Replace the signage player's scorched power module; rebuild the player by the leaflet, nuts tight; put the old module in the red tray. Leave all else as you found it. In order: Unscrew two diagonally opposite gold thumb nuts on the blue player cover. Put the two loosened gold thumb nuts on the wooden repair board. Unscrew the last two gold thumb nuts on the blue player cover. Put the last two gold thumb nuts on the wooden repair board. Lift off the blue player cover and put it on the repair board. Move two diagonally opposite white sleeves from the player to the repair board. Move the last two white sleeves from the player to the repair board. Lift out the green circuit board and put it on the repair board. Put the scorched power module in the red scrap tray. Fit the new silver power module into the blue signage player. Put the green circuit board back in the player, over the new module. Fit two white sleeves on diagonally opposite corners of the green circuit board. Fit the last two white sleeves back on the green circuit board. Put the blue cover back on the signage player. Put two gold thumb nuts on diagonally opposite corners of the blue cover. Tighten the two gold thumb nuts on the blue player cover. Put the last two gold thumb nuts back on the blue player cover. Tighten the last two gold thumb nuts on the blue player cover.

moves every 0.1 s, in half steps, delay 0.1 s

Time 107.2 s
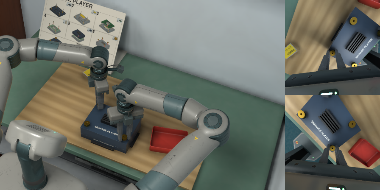C545 R502827517500600500591500542023e571750469 L475827559500600500540500408022e390754553

R501498497500344500500 L500498500500344500500e507470490
R501498497500344500500 L500498500500344500500
R502498499500344500500 L500498500500344500500
R502498499500344500500e503532507 L500498500500344500500
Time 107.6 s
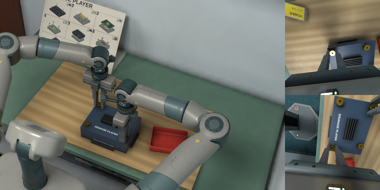C545 R502827517500600500529500596023e572755470 L475827559500600500595500470022e391749552

R502498499500344500500 L500498500500344500500
R502498499500342500500 L500498500500342500500e511464484
R502498499500342500500 L500498500500342500500
R502498499502350499500e501524506 L500498500500350500500
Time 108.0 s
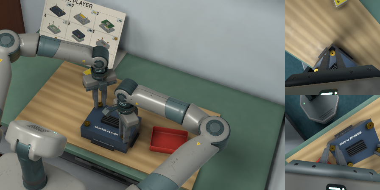C545 R502827517500600500446500584023e573760471 L475827559500600500585500552022e392744550

R502498499502392499500 L498498501500390500500
R502498499502438499500
hold
hold
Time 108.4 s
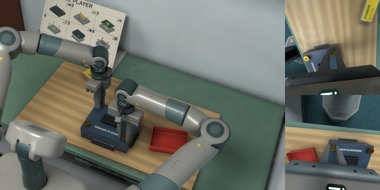C545 R502827517500600500409500542023e574763472 L475827559500600500544500590022e393739548

hold
hold
R499498498500500500500
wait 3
R499498498500548500511 L497498499500548500512
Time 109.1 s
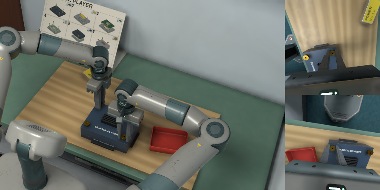C545 R502827517500600500408500540023e574763472 L475827559500600500542500591022e393738547

R500498500500596500500 L497498499500596500500
R500498500500634500500e497478497 L497498499500634500500
R499498498500648500500 L497498499500648500500
R498498496500654500500 L500498500500654500500
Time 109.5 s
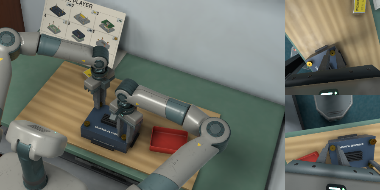C545 R502827517500600500430500572034e574761471 L475827559500600500573500569022e392741549

R498498496500656500500e496474495 L500498500502656499500
R499498498500656500500 L499498498500656500500
R499498498500656500500 L499498498500656500500e498530510
R499498498500656500500e493468494 L499498498500656500500
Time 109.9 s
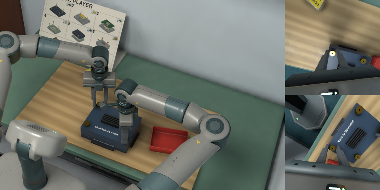C545 R502827517500600500507500600034e573757471 L475827560500600500600500491034e391747551

R497498499502656499500 L499498498500656500500
R499498498502656499500 L499498498500656500500
R499498498502656499500 L498498496500656500500
R499498498501656502500e490468493 L499498498500656500500
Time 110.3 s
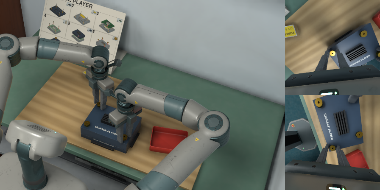C545 R502827517500600500580500560034e572751470 L475827559500600500559500419034e390752553

R499498498501656502500 L499498498500656500500
R499498498500656500500 L499498498500656500500
R499498498500656500500 L499498498500656500500e501526506
R499498498500658500500 L499500498500658500500
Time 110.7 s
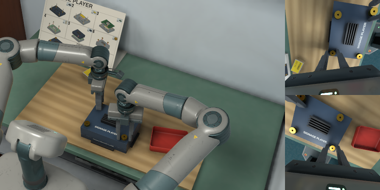C545 R502827517500600500598500480034e570746468 L475827559500600500478500402034e390757554

R499498498500658500500e482460495 L497498499500658500500
R499498498500656500500 L499500498500656500500
R499498498500656500500 L499498498500656500500
R499498498500648500500 L499498498500648500500e506520504
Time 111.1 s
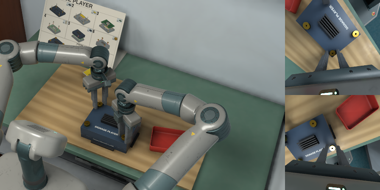C545 R502827517500600500549500413034e568740467 L475827559500600500412500453034e390760555

R500498500500610500500 L499498498500610500500
hold
R499498498
hold
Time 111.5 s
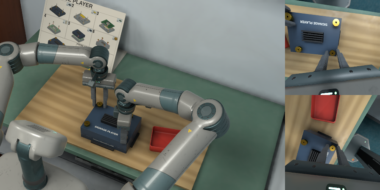C545 R502827517500600500485500401034e566735466 L475827559500600500401500517034e390763556

hold
hold
R499498498502500499479 L499498498500500500479
R499498498502490499500 L499498498500490500500
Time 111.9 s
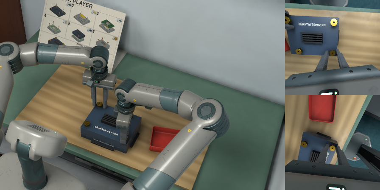C545 R502827517500600500482500402034e566734466 L475827560500600500402500520034e390763556

R499498498499452498500 L499498498500452500500
R500498500499408498500e510526509 L499498498500408500500
R500498500500372500500 L499498498500372500500
R500498500500354500500 L499498498500354500500
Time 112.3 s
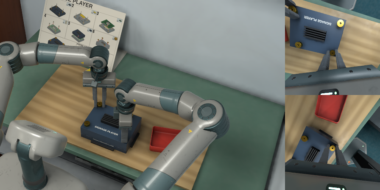C545 R502827517500600500511500401024e566736466 L475827560500600500400500491022e390762555

R500498500500348500500e517544510 L499498498500348500500e505478496
R500498500500346500500 L499498498500346500500
R499498498500344500500 L499498498500344500500
R499498498500344500500e513542510 L499498498500344500500
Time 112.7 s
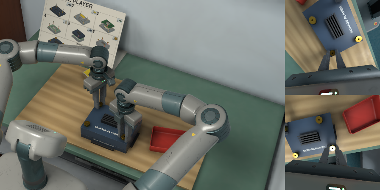C545 R502827517500600500580500440024e569742468 L475827559500600500439500421022e389759555

R499498498500344500500 L499498498500342500500
R499498498500344500500 L499498498500344500500e506474493
R499498498500344500500 L499498498500342500500
R501498497500342500500e508534508 L499498498500344500500
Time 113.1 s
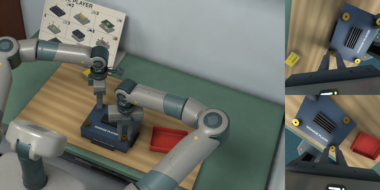C545 R502827517500600500598500521024e571748469 L475827559500600500519500402022e390755554

R501498497499342498500 L499498498500344500500
R501498497499344498500 L499498498500344500500e509470490
R502498499499344498500 L499498498500342500500
R502498499499344498500 L499498498500342500500
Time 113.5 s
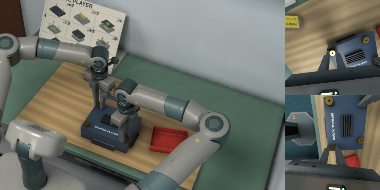C545 R502827517500600500548500588024e572754470 L475827559500600500587500450022e390750552

R502498499500344500500e503530507 L499498498500344500500
R502498499500344500500 L500498500500344500500
R502498499500344500500 L500498500500344500500
R502498499500344500500 L500498500500344500500e514462483
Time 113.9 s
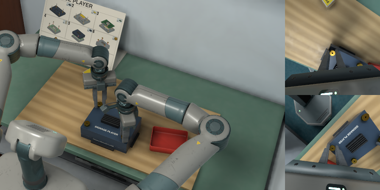C545 R502827517500600500466500594024e573759471 L475827559500600500595500533022e391745550

R502498499500350500500 L500498500500350500500
R502498499500390500500e500516504 L499498498500390500500
hold
hold
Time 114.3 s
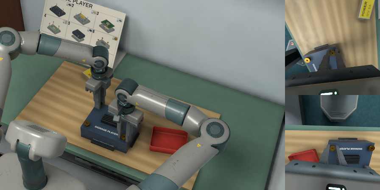C545 R502827517500600500411500547024e574763472 L475827559500600500548500588022e393739548

R502498499502490499500
L499498498500496500500
hold
hold
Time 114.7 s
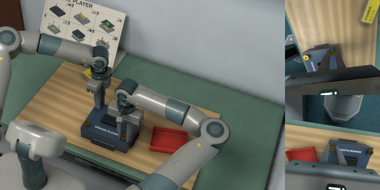C545 R502827517500600500408500540024e574763472 L475827559500600500542500591022e393738547

hold
R499498498500500500500
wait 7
R499498498500508500510 L499498498500508500512
R499498498502544499500e497478497 L499498498500542500500
R500498500502584499500 L499498498500582500500
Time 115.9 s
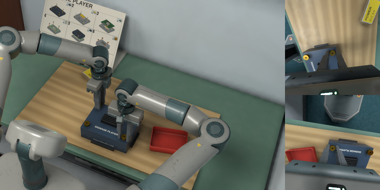C545 R502827517500600500408500540034e574763472 L475827559500600500543500590034e393738547

R499498498502618499500 L497498499500616500500
R499498498500638500500e496472495 L497500499500638500500
R499498498500648500500 L499500498500648500500
R499498498500654500500 L499500498500654500500
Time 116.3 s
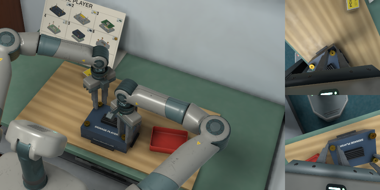C545 R502827517500600500442500581034e573758471 L475827559500600500582500557034e392742549

R499498498500656500500e493470494 L499498498502656499500
R499498498501656502500 L497498499502656499500e499534512
R499498498501656502500 L499498498500656500500
R499498498503656501500 L499498498500656500500
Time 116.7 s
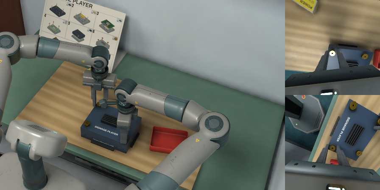C545 R502827517501600500522500598034e572753470 L475827559500600500597500476034e391748552

R499498498500656500500e491468495 L499498498500656500500
R499498498500656500500 L499500498500656500500
R499498498500656500500 L499498498500656500500
R499498498500656500500e487464495 L499498498500656500500e501528508
